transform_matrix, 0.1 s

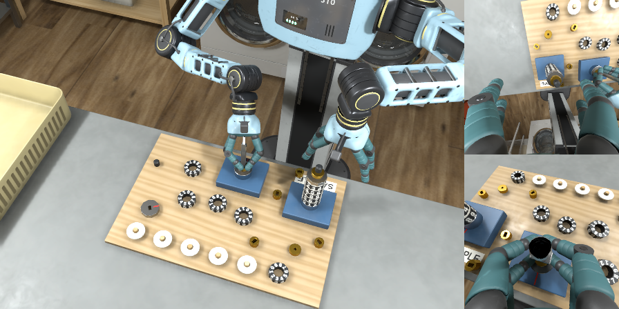R 458 -23 86, 59 29 -75, 44 -90 0, 2, tips 19 -11 128, 19 7 127, -19 17 130, -19 -17 130. L 469 203 263, 0 0 -100, 0 -100 0, 112, tips 19 66 131, 19 -66 131, -19 -66 131, -19 66 131. Camera 1116 266 1111, -53 -26 -81, -44 90 0
right matrix: 0.676 0.441 0.590 0.458 0.332 -0.898 0.290 -0.023 0.658 0.000 -0.753 0.086; gripper: 0.002; thumb: 0.019 -0.011 0.128; index: 0.019 0.007 0.127; middle: -0.019 0.017 0.130; ring: -0.019 -0.017 0.130
left matrix: 1.000 0.000 -0.002 0.469 0.000 -1.000 -0.001 0.203 -0.002 0.001 -1.000 0.263; gripper: 0.112; thumb: 0.019 0.066 0.131; index: 0.019 -0.066 0.131; middle: -0.019 -0.066 0.131; ring: -0.019 0.066 0.131

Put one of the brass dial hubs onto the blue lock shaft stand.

right matrix: 0.676 0.441 0.590 0.458 0.332 -0.898 0.290 -0.023 0.657 0.000 -0.754 0.086; gripper: 0.000; thumb: 0.019 -0.006 0.125; index: 0.019 -0.001 0.123; middle: -0.019 -0.004 0.121; ring: -0.019 0.003 0.121
left matrix: 1.000 0.000 -0.001 0.469 0.000 -1.000 0.000 0.203 -0.001 0.000 -1.000 0.263
